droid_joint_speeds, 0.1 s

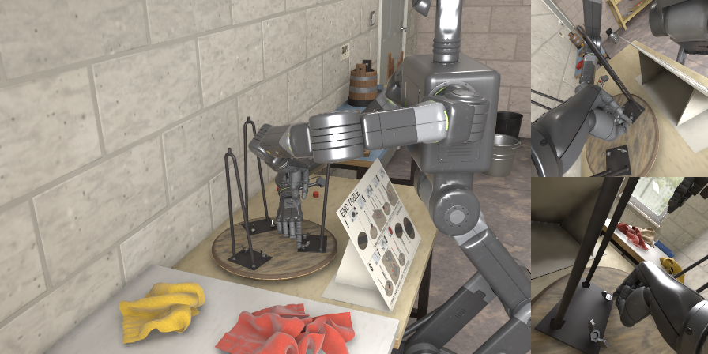R joints 32 34 -58 87 98 -52 -67, 371 -40 46, -8 31 -95, 4 95 31, 0, tips 21 44 80, 17 47 124, 6 44 74, -10 40 66, -22 38 60. L joints 96 34 -110 99 134 -56 -70, 361 46 234, -11 -2 -99, 44 90 -7, 7, tips 15 -31 124, 16 -63 125, 6 -43 74, -10 -40 66, -21 -40 60. Torso joints 333. Base. Camera 381 1360 818, 5 -93 -37, -100 -4 -4

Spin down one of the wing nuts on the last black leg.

[0.01, 0.23, -0.09, 0.10, 0.21, 0.05, -0.12, 1.00, 0.000, 0.000, 0.000, -0.003, 0.010, 0.000, 0.000, 0.000, 0.000, 0.000, 0.000, 0.000, 0.000, 0.000, 0.000, 0.01, 0.00, 0.00, 0.01, 0.00, 0.00, 0.01, 0.93, 0.000, 0.000, 0.000, 0.000, 0.000, 0.000, 0.000, 0.000, 0.000, 0.000, 0.000, 0.000, 0.000, 0.000, 0.000, -0.002, 0.000, 0.000, 0.00]
